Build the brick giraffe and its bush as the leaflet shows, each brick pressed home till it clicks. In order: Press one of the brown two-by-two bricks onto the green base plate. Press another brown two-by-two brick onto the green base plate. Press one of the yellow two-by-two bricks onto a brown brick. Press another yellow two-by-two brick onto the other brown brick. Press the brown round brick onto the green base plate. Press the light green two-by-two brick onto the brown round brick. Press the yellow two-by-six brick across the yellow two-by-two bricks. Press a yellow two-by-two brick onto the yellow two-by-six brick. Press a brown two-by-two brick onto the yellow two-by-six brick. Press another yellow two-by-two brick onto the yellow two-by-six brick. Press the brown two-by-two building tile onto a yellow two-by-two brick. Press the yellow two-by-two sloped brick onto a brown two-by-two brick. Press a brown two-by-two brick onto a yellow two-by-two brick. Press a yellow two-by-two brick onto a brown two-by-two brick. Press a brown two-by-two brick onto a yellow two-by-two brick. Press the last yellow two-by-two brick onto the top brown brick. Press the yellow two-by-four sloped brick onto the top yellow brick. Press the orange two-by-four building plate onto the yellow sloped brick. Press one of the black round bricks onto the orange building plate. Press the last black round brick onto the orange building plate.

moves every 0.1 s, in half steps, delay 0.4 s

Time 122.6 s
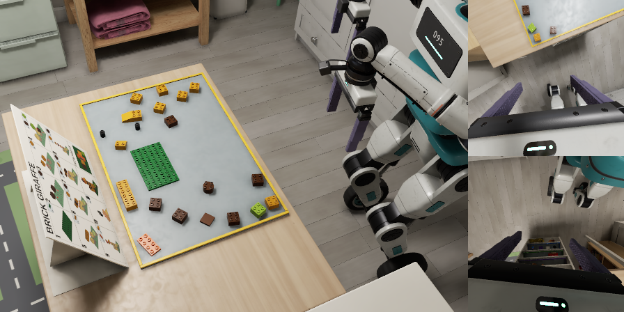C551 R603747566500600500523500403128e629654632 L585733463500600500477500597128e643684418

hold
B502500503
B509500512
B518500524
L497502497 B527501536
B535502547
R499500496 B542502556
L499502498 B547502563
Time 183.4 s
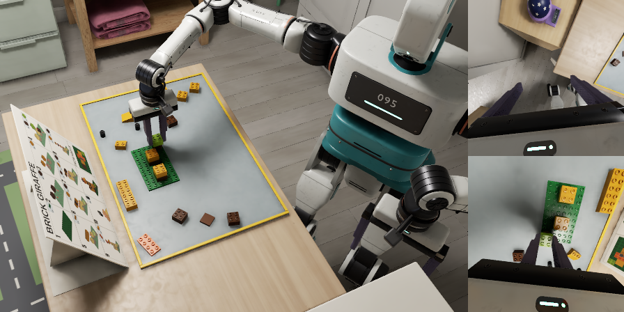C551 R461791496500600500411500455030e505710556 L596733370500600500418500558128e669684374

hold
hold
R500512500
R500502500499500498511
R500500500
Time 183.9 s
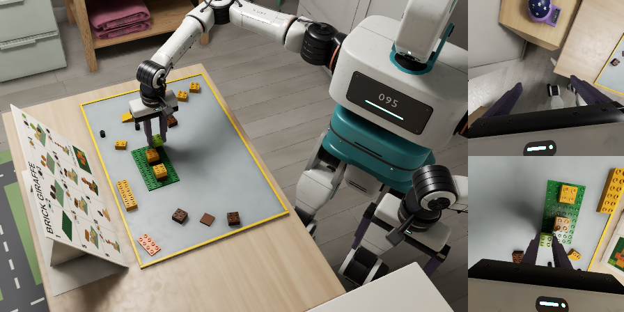C551 R462792496500600500411500455031e504710556 L596734370500600500418500558128e669684374

R500498500500500500500
hold
hold
hold
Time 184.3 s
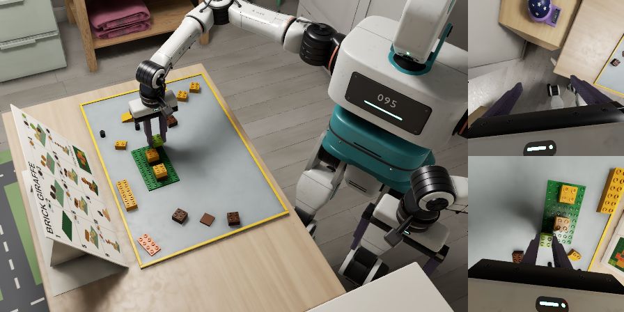C551 R461792496500600500411500455030e505710556 L596734369500600500418500558128e669684374

R499484498
R498466494
R494452479
R489448464
R477464440
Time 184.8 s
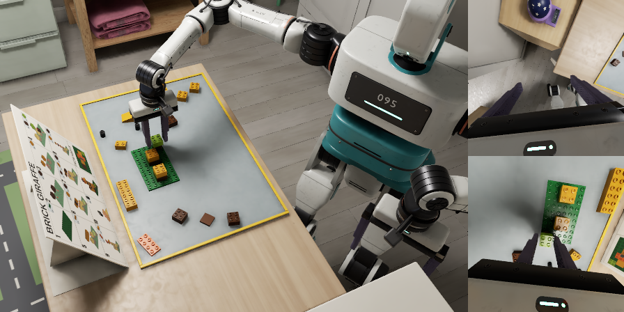C551 R461792496500600500411500455041e505710556 L596733369500600500418500558128e669684374

R470488421
R470508415
R469520413
R467524414e477502405
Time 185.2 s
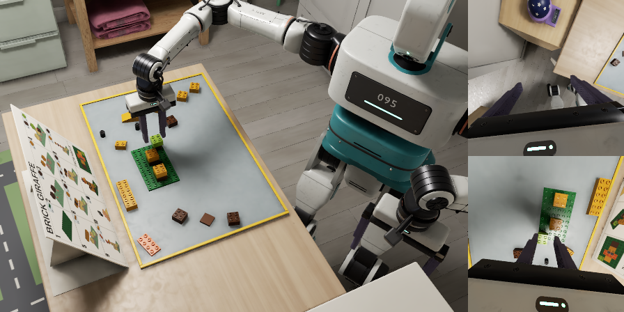C551 R460782492500600500411500455041e503709553 L596733370500600500418500558128e669684374

R468524416e483502403
R470522421e493506408
R474520430
R479518446
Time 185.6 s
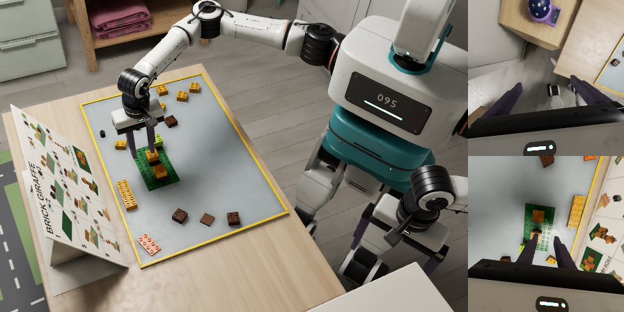C551 R453783474501600500411501455041e496709535 L596733369500600500418500558128e669684374

R485516459
R490510474
R494508487501498502500
R496504495
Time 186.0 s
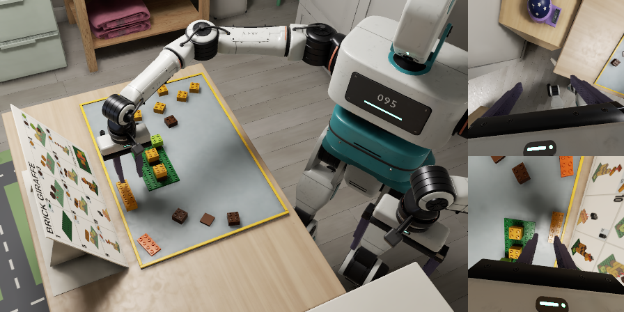C551 R447788456501600501411501455041e494710513 L596734369500600500418500558128e669684374

hold
hold
hold
hold
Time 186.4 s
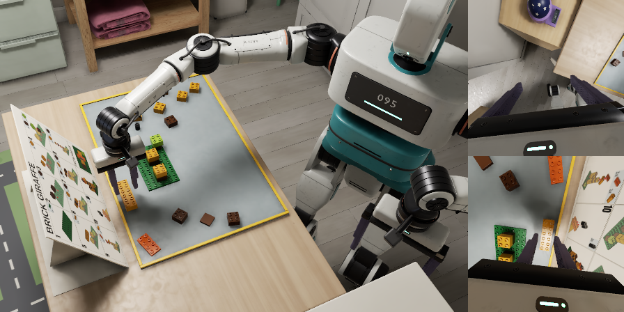C551 R445790450500600501411501455041e495712504 L596733369500600500418500558128e669684374

R500510500
R500520500
R499530498
R500534500
R500526500
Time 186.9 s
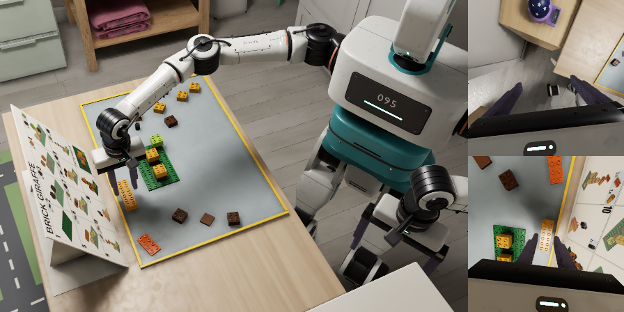C551 R445791450500600501411500455041e495713504 L596733369500600500418500558128e669684374

R500514500
R500506500
hold
hold
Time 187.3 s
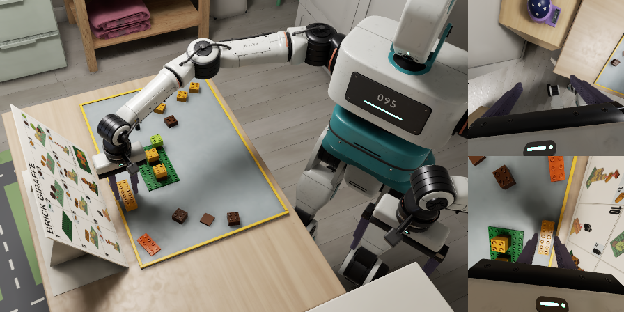C551 R445797450500600501411500455041e496716502 L596734369500600500418500558128e669684374

R500500500500500500478
hold
hold
hold
hold
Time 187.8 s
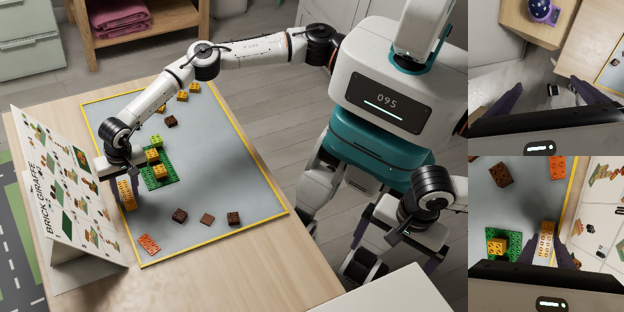C551 R445798450500600501411500455041e496716502 L596733369500600500418500558128e669684374

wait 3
R506488506
R512474517
R523462533
R535458546499502498500
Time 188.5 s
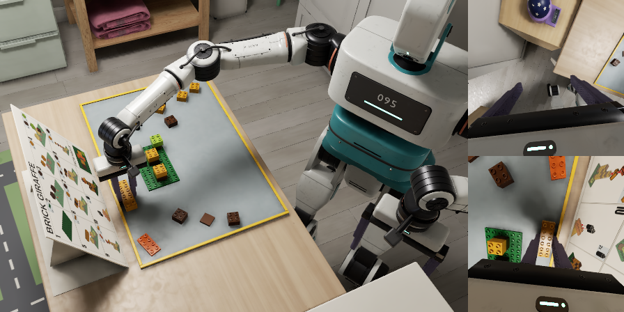C551 R445798450500600501411500455030e496716502 L596733369500600500418500558128e669684374

R543456558
R547454563
R546458561
R542466556
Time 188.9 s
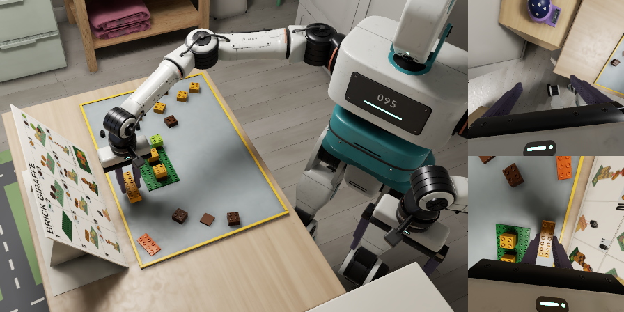C551 R448792455499600500411500455030e494713511 L596734369500600500418500558128e669684374

R535476546
R525488534
R515500522
R508506512
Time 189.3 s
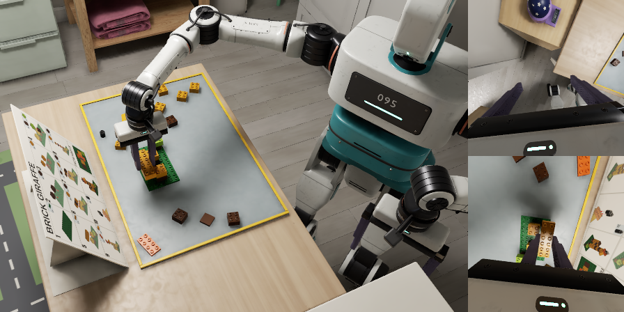C551 R459782470499600500410500455030e496708535 L596733370500600500418500558128e669684374

hold
hold
hold
hold
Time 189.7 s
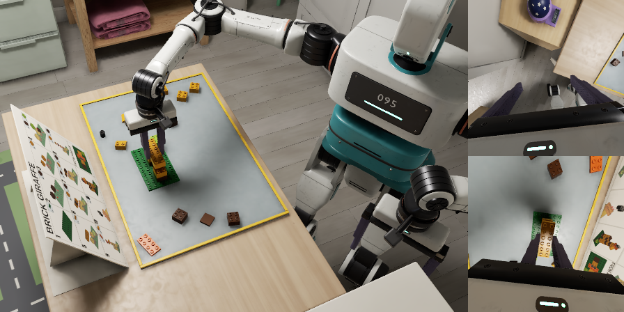C551 R463781475500600500411500455030e498708541 L596733370500600500418500558128e669684374

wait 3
R500510500
R500522500
R500522500
R500518500
R500518500
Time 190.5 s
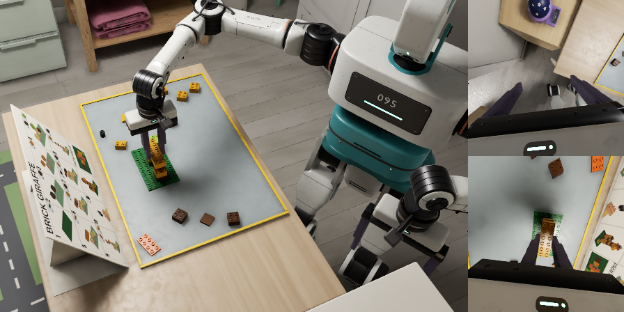C551 R463781475500600500411500455030e498709541 L596733369500600500418500558128e669684374

R500520500
R500522500
R500530500
R500530500
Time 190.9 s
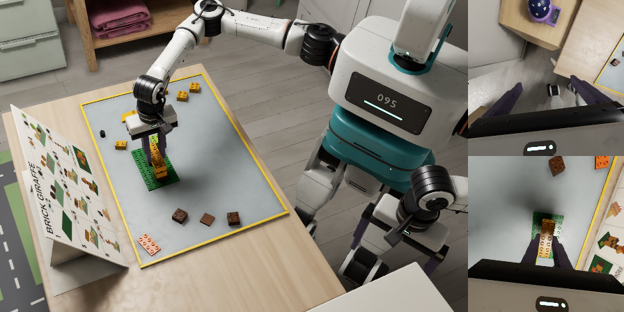C551 R463786475500600501411501455030e498709541 L596733369500600500418500558128e669684374

hold
hold
hold
R500512500
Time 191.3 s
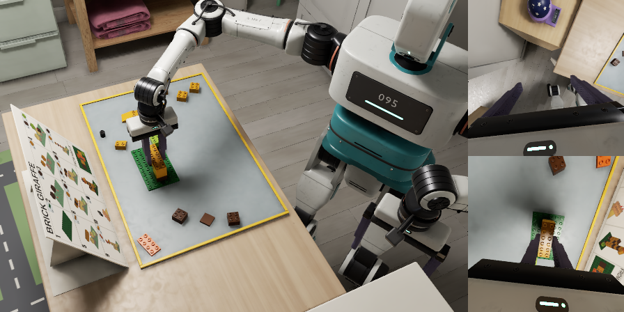C551 R463787475500600500410500455031e498710540 L596733370500600500418500558128e669684374

R500502500500500500511
R500498500
hold
hold
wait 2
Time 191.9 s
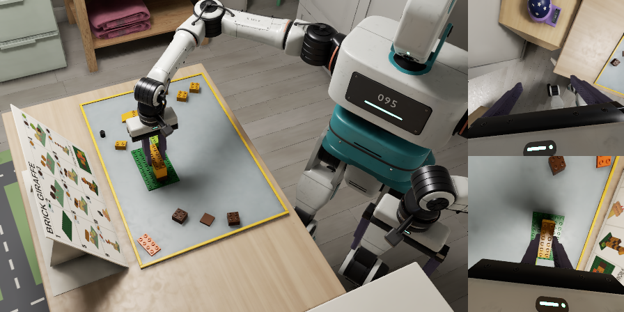C551 R463787475500600500410500455030e498710541 L596734369500600500418500558128e669684374

hold
hold
R501484502
R500466508500502500500
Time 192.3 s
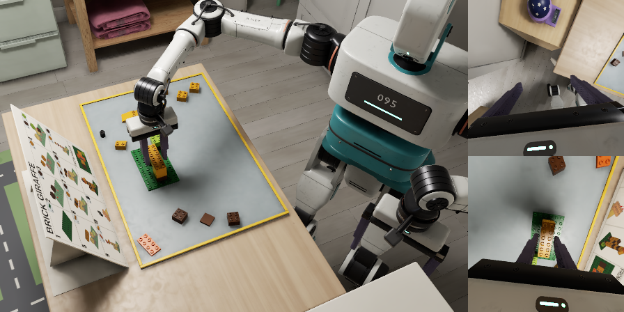C551 R463787475500600500410500455041e498710541 L596733369500600500418500558128e669684374

R498456526500510500500
R498456547500516500500
R496476570499524498500
R494498588499530498500
R494514596502532499500
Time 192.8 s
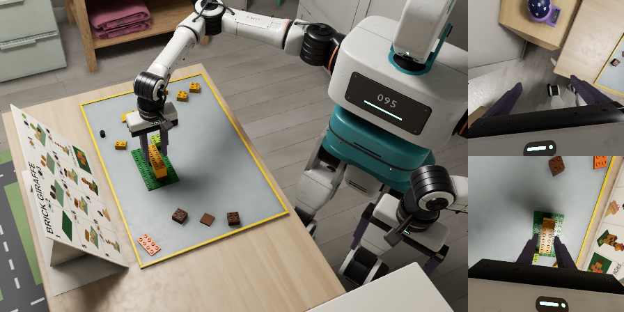C551 R463782477500600500410500457041e498709542 L596733369500600500418500558128e669684374

R494522596502532499500
R495524594500530500500
R495524594500530500500e539508553
R493522594500532500500e540510548 Le497504499
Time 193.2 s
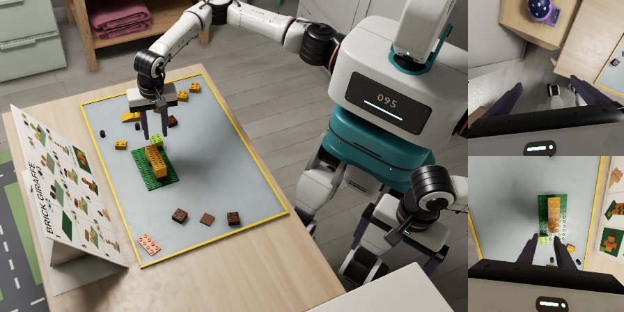C551 R462778493500600500403500475041e503709553 L596733370500600500418500558128e669684374

R493522592502532499500e540510542
R494522583500528500500
R496522576500526500500
R498518561502520499500
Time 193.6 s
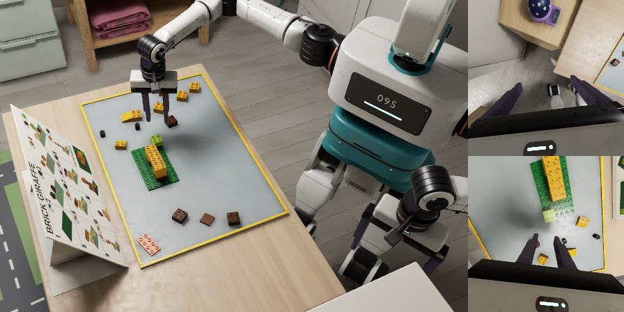C551 R461784517501600500400501503041e514711569 L596733369500600500418500558128e669685374

R497514545503514501500
R496510528501510502500
R499506517500506500500
hold
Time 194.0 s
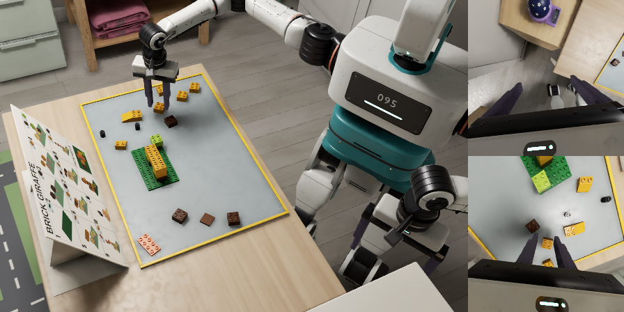C551 R460788532501600500402501521041e520712575 L596733370500600500418500558128e669685373

hold
hold
hold
hold
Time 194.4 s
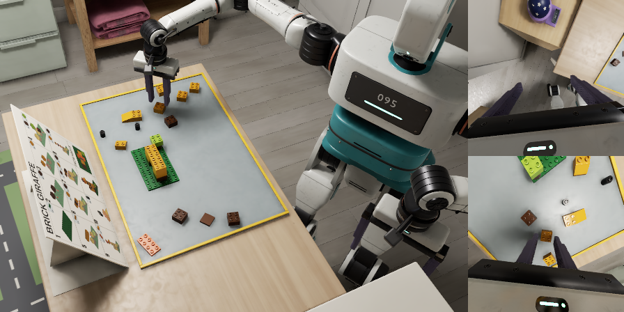C551 R459790538500600500404500527041e522712577 L596733369500600500418500558128e669685373

R498510501
R498522501
R500530500
R500534500
R500526500
R499514498
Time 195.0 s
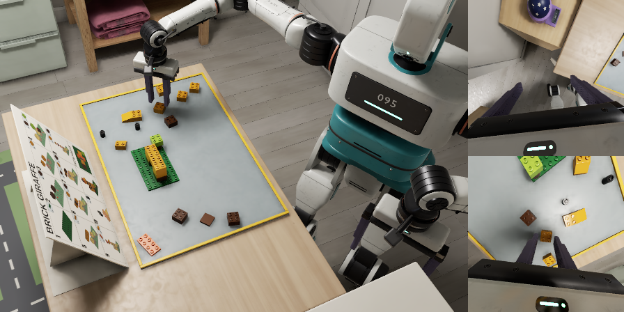C551 R459793538500600500404500527041e522712577 L596733369500600500418500558128e669685373

hold
hold
R501500502500498500478
hold
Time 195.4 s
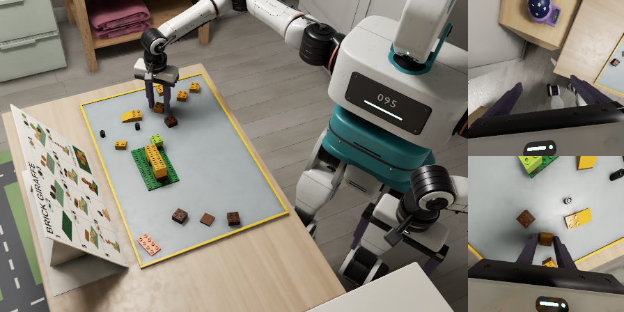C551 R459798538500600500404500527041e521711576 L596733369500600500418500558128e669685373

R500502500500500500500
hold
hold
hold
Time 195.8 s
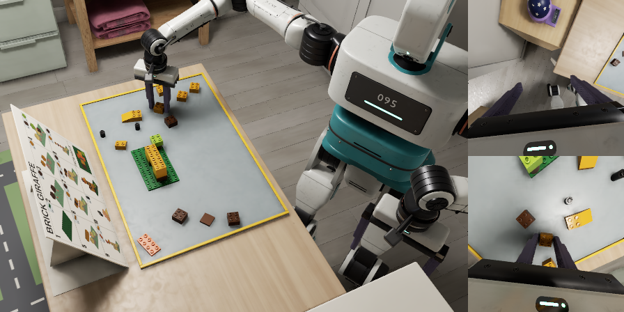C551 R459798538500600500403500526041e521711576 L596733370500600500418500558128e669685373

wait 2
R501482496
R501462489500498500500
R503450470500490500500e497504497
R506446446500484500500e488508489
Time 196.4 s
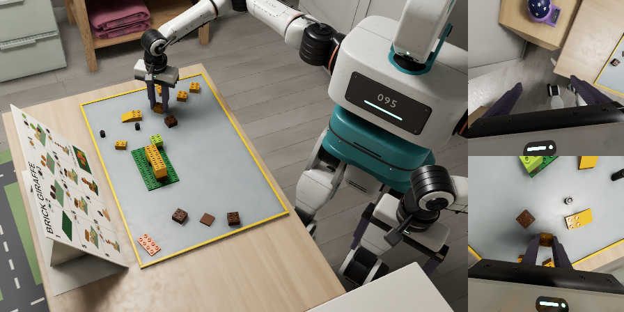C551 R459798538500600500403500526030e521711576 L596733369500600500418500558128e669685373

R507454422500476500500
R510466405502472499500
R512474396502470499500
R511476394499468498500
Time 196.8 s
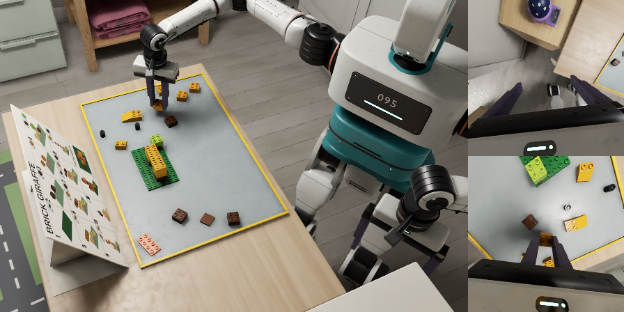C551 R460788531500600500402500519030e520712575 L596733370500600500418500558128e669684373

R511478394497468499500
R512478396498470501500
R512478396500470500500
R512478396500468500500
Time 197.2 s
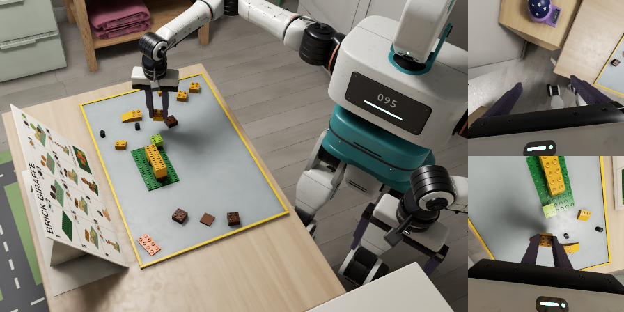C551 R462782509500600501400500496030e511710565 L596734369500600500418500558128e669684373

R510482403498470501500
R509486414498474501500
R506494431500480500500
R505500448500486500500
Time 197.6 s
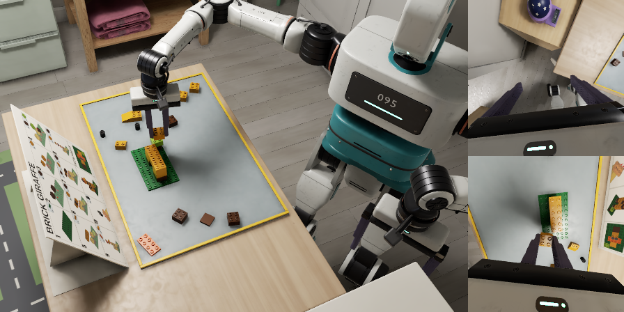C551 R465777488500600501403501476030e504709555 L596733370500600500418500558128e669684373

R503506470498492501500e495492478
R500510487498496501500
R501506496
hold
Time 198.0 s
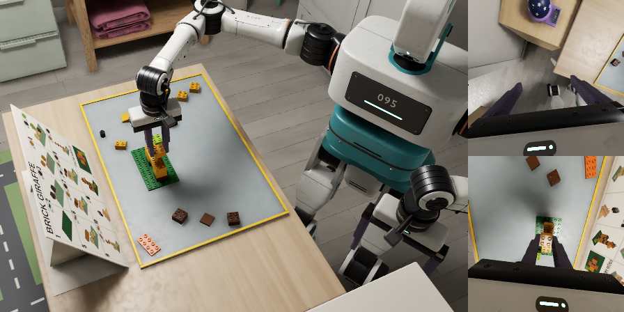C551 R467775471500600501409501459030e498707540 L596734369500600500418500558128e669684373

R500500500
hold
hold
hold
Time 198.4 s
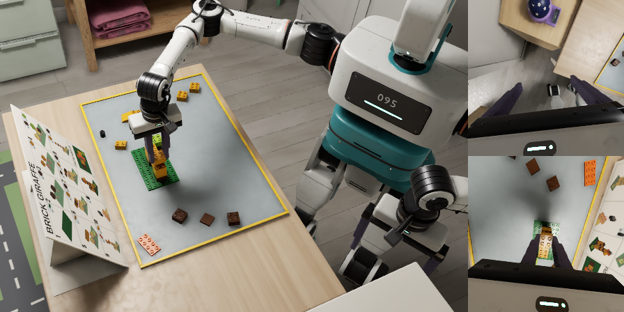C551 R467776468500600500410500456030e497707537 L596733370500600500418500558128e669685373

hold
R500510500
R500520500
R500522500
R500520500
R500520500
R500520500
R500522500
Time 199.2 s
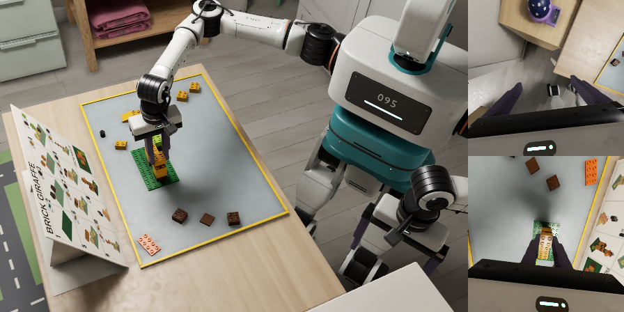C551 R467779468500600500410500456030e497707536 L596733369500600500418500558128e669685373

R500528500
R501526502
hold
hold
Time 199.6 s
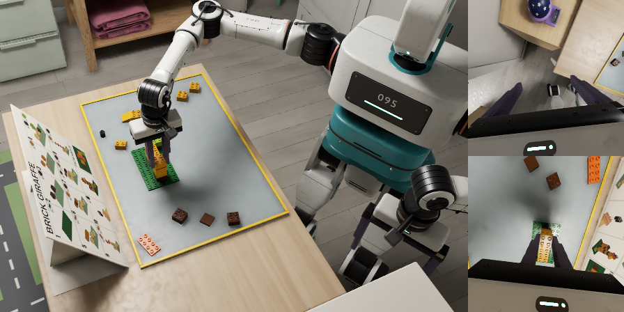C551 R467782468500600500410500456030e497708536 L596733370500600500418500558128e669684373

R501514502
R500502500501500497511
R500500500
R500498500
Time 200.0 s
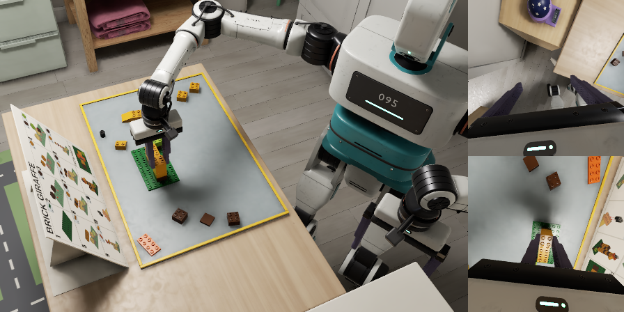C551 R467782468499600500410499456030e497708536 L596733370500600500418500558128e669685373

hold
hold
hold
R500500500
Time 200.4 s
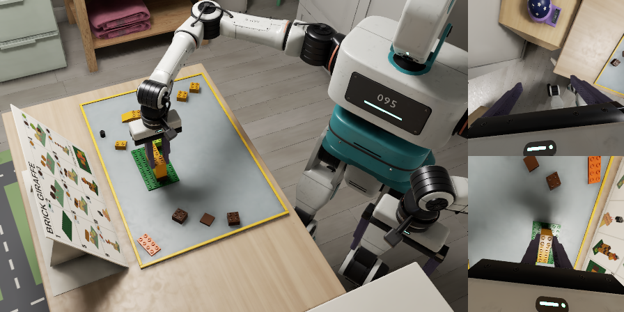C551 R467782468500600500410501456030e496708536 L596734369500600500418500558128e669685373

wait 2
R501482502
R500462508500498500500
R503452529
R503454551500496500500
R505480576500494500500
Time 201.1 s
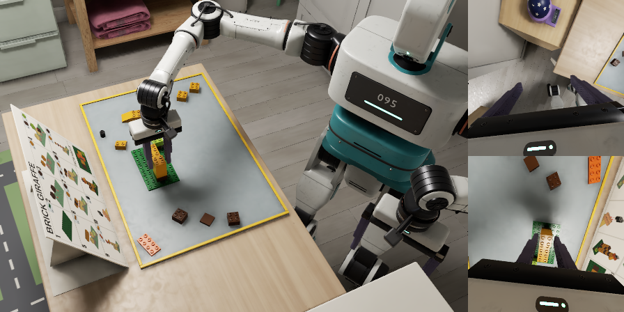C551 R467782468501600501410501456041e497708536 L596733369500600500418500558128e669684373

R504512595500494500500
R504532601502492499500
R506538601502492499500
R507540598500492500500
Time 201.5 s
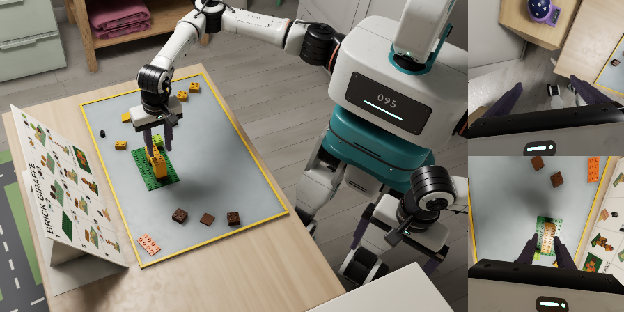C551 R467772476500600500411500454041e500707546 L596733369500600500418500558128e669685373

R507540596500492500500
R505538591500494500500e548510552
R504534580502496499500e543512543
R502528562502496499500
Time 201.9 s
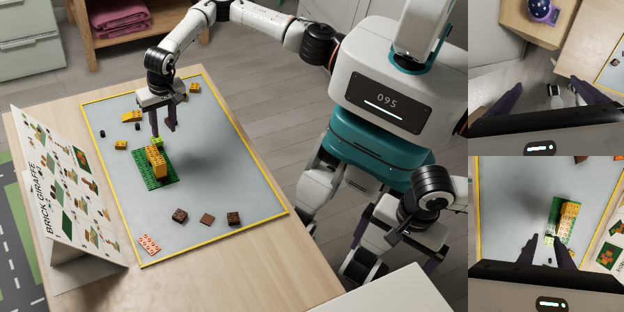C551 R468778496500600500414500449041e507709560 L596733370500600500418500558128e669685373

R502522547500496500500
R503518530
R501510516
R500504506
